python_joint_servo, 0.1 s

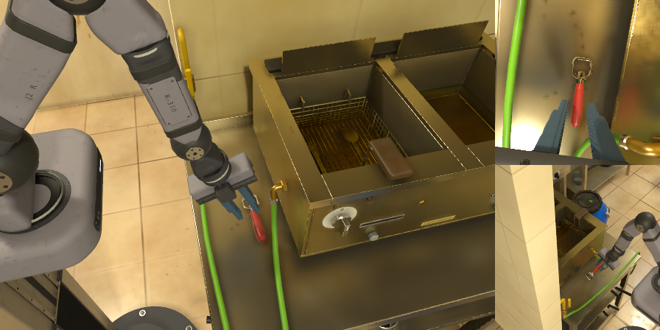R joints -5 32 137 1 -9 94, 434 33 70, 35 3 -94, 94 -1 35, 31. Torso joints 930. Camera 337 -435 774, 14 64 -75, 97 -23 -2
arm.servo_j([-0.090, 0.565, 2.387, 0.025, -0.165, 1.641])
arm.gripper.move(0.031)
torso.move(0.930)

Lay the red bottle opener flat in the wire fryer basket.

arm.servo_j([-0.088, 0.634, 2.354, 0.018, -0.204, 1.645])
